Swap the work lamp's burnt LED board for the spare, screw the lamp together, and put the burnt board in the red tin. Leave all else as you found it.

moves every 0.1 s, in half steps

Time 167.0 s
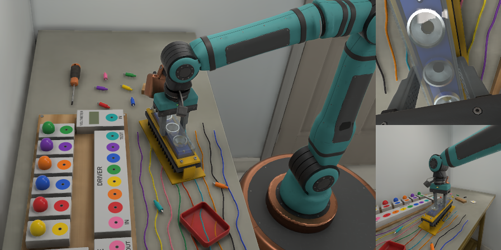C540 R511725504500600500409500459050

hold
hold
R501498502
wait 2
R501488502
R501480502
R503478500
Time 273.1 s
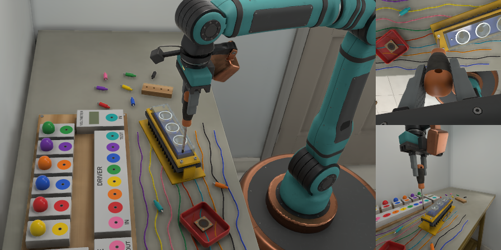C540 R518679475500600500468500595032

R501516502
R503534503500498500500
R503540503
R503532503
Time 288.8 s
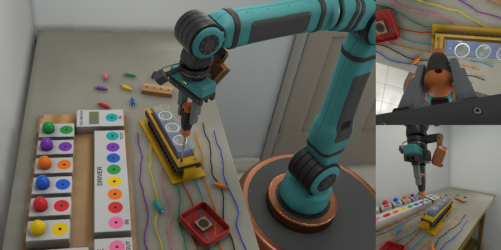C540 R518688475500600500432500573032

R501486502500426500500
R501490502500392500500
R501496502500370500500
R501496502500362500500
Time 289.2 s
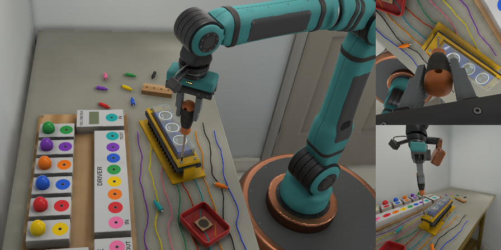C540 R518687475500600500402500521032

R501498502500358500500
R503498500500358500500
R503498500500358500500
R504498502498358501500
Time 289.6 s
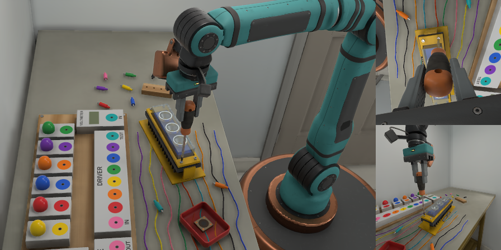C540 R518687475500600500418501442032

R503496503498358501500
R503496503498358501500
R501496502500358500500
R501498502500356500500
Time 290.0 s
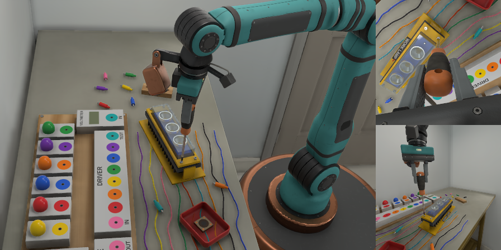C540 R518686475500600500478500403032

R501498502500356500500
R501498502500356500500
R503498503500358500500
R501498502500358500500
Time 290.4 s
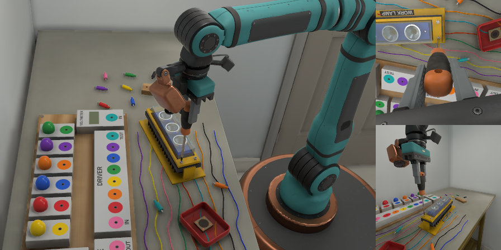C540 R518687475500600501566501425032

R503498503499358498500
R501498502499358498500
R501498502499358498500
R501498502500358500500
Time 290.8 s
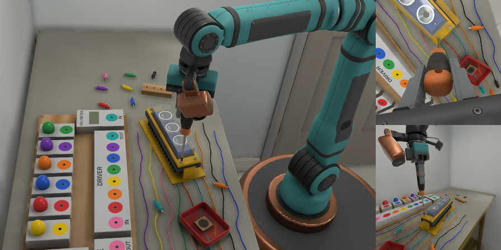C540 R518687475500600500600500498032

R501496502500356500500
R503498503500364500500
R501502502500396500500
R501508502500444500500
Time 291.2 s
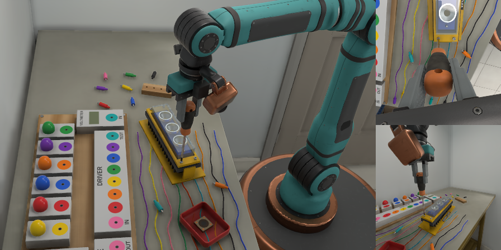C540 R518687475500600500577500564032

R503508500500516500500
R503504500500576500500
R501500502500616500500
R501500502500632500500
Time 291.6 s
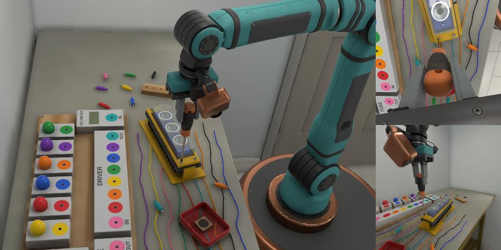C540 R518688475500600500596500529032

R501500502500638500500
R503500503500638500500
R503500503500638500500
R501500502500638500500
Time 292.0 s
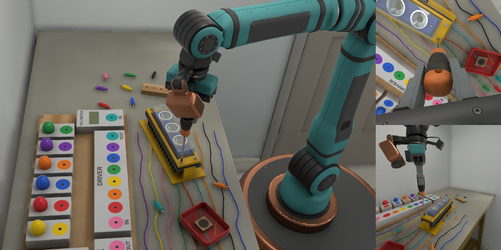C540 R518688475500600500588500452032

R503500500500638500500
R503500500501638502500
R503500500501638502500
R501500502500638500500
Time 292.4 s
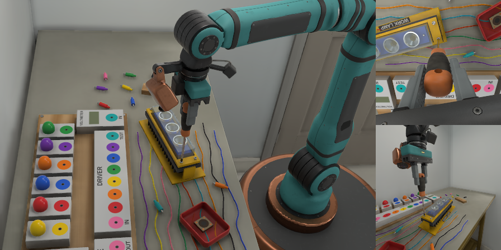C540 R518688475500600500527500404032

R501500502500638500500
R501500502500638500500
R501500502500638500500
R501500502500638500500
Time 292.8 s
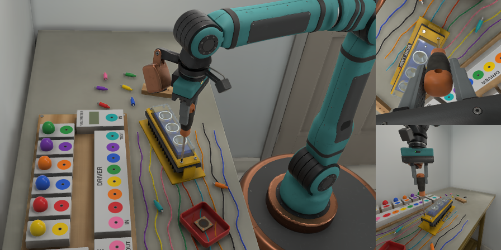C540 R518688475500600500450500413032

R501500502500640500500
R503500500501640502500
R503500500501638502500
R503500500500638500500
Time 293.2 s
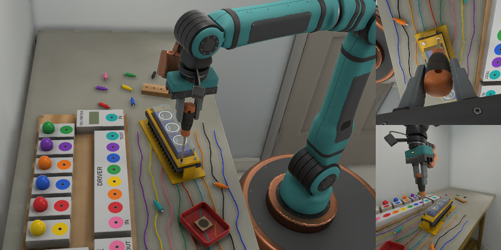C540 R518688475500600500403500475032

R501500502500638500500
R501500502500638500500
R501500502500638500500
R501500502500632500500
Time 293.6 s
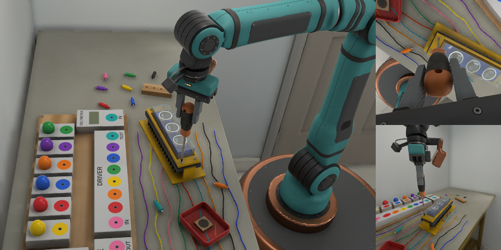C540 R518688475500600500414500552032

R501500502500594500500
R501500502500552500500
hold
hold
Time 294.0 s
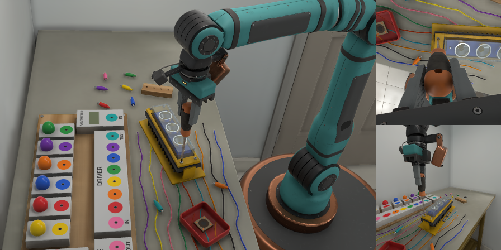C540 R518688475500600500435500576032

hold
hold
R501492502500484500500
R501486502500464500500
R501486502500426500500
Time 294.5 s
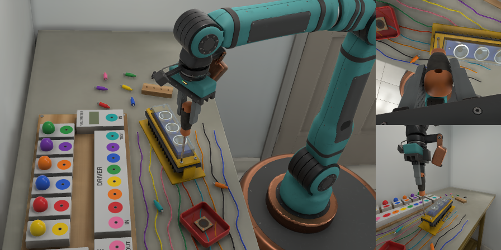C540 R518687475500600500426500568032

R503490503500394500500
R504496502500370500500
R503496500500360500500
R503496500500358500500
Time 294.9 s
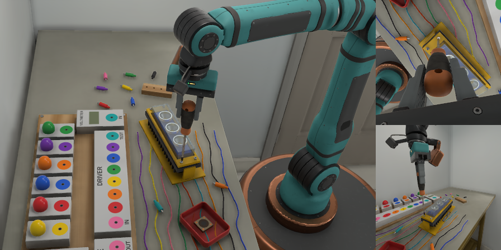C540 R518687475500600500401500511032

R501498502500358500500
R503498503498358501500
R503498503498358501500
R503496503498358501500
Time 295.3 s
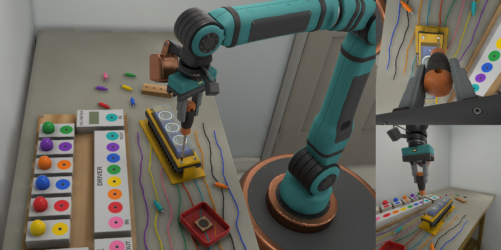C540 R518687475500600500432500426032

R501498502500358500500
R501498502500356500500
R501498502500356500500
R503498503500356500500
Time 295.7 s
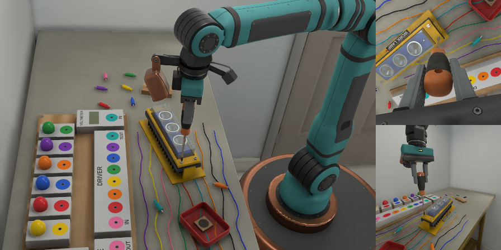C540 R518687475500600500509500400032

R503498503500358500500
R501498502499358498500
R501496502499358498500
R501496502499358498500
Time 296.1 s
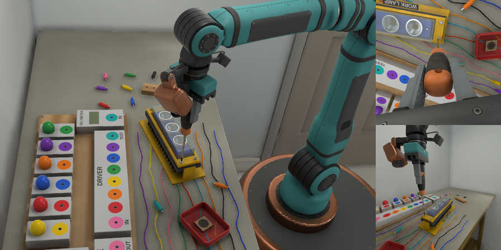C540 R518687475500600500580500440032

R501498502500358500500
R501498502500358500500
R501498502500358500500
R501498502500356500500
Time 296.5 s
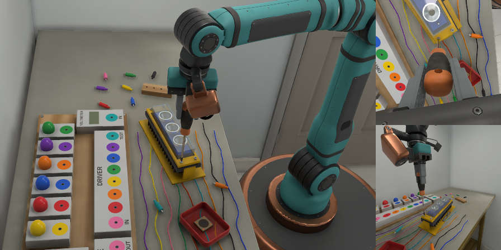C540 R518687475500600500598500518032

R501498502500364500500
R503502500500396500500
R503508500
R503508503500514500500
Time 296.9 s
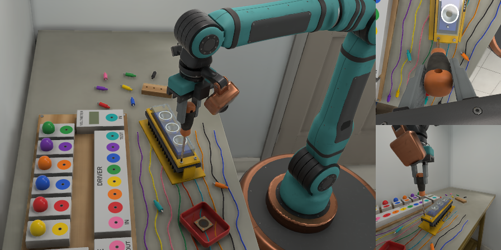C540 R518688475500600500574500567032

R503504503500576500500
R501500502500616500500
R501500502500632500500
R501500502500636500500
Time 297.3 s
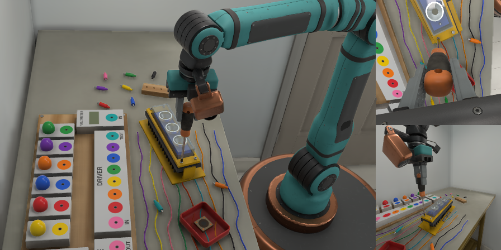C540 R518688475500600500599500511032

R501500502500636500500
R501500502500636500500
R501500502500638500500
R501500502500638500500
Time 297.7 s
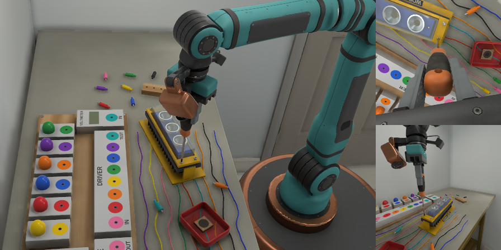C540 R518688475500600500578500437032

R504500502500638500500
R503500500500636500500
R503500500501636502500
R501500502500636500500
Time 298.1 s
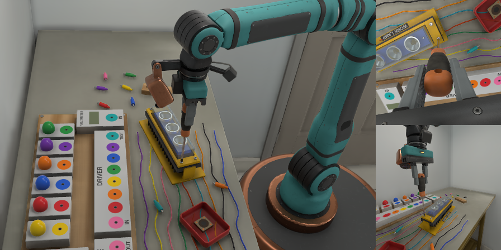C540 R518688475500600500511500401032

R501500502500638500500
R501500502500638500500
R501500502500638500500
R501500502500636500500
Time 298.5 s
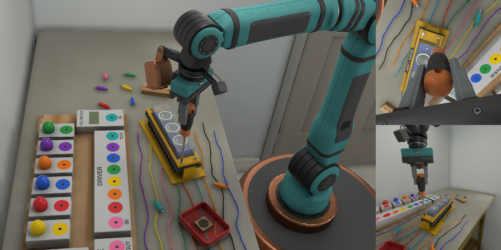C540 R518688475500600500437500423032

R501500502500636500500
R503500500500636500500
R503500500503638500500
R503500500502638499500
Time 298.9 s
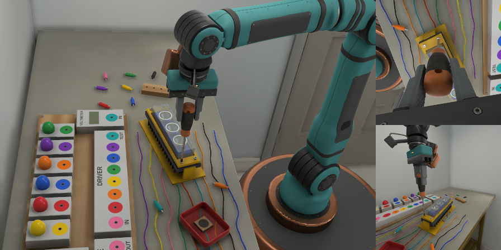C540 R518688475500600500400500490032

R501500502500630500500
R501500502500594500500
hold
hold
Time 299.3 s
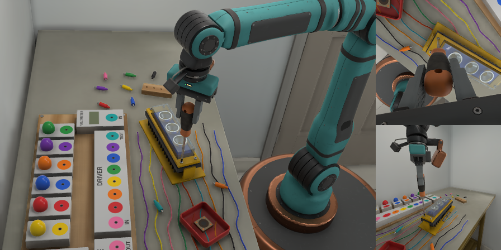C540 R518688475500600500408500539032

hold
hold
R501500502500548500500
R501500502500586500500
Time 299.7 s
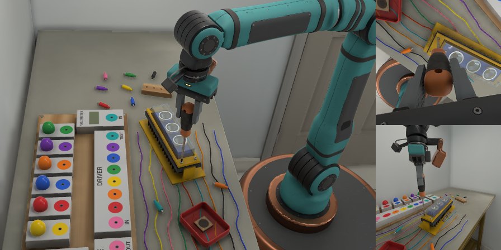C540 R518688475500600500414500550032

R501500502500584500500
R501500502500550500500
hold
hold
